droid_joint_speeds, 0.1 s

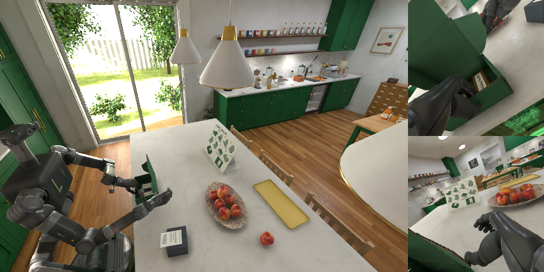R joints 35 18 -4 80 64 -56 25, 626 -169 133, 18 86 -47, 98 -16 9, 61, tips 15 9 125, 22 85 126, 4 85 126, -13 86 122, -27 88 109. L joints 47 11 -68 109 5 -97 68, 444 -34 50, 16 -1 -99, -99 2 -16, 0, tips 15 -39 124, 21 -52 124, 4 -52 125, -12 -53 122, -28 -54 110. Torso joints 380. Base. Camera 613 -997 1042, 30 80 -53, 93 -36 -1

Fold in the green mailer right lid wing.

[-0.15, 0.02, -0.03, 0.45, -0.12, -0.12, 0.31, 0.35, 0.000, 0.000, 0.000, 0.000, 0.000, 0.000, 0.000, 0.000, 0.000, 0.000, 0.000, 0.000, 0.000, 0.000, 0.000, 0.00, 0.00, 0.00, 0.00, 0.00, 0.00, 0.00, 1.00, 0.000, 0.000, 0.000, 0.000, 0.000, 0.000, 0.000, 0.000, 0.000, 0.000, 0.000, 0.000, 0.000, 0.000, 0.000, 0.000, 0.000, 0.000, 0.00]
